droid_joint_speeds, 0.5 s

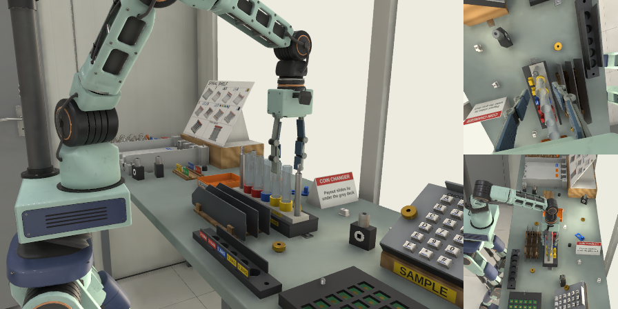R joints 67 38 68 102 -38 68 -82, 477 -147 169, -1 0 -100, -100 -8 1, 58. Torso joints 355. Base. Camera -27 -887 383, 42 88 -21, 90 -43 0

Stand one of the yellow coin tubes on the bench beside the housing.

[-0.02, 0.02, -0.03, 0.02, -0.02, -0.04, 0.02, 0.58, 0.000, 0.000, 0.000, 0.000]
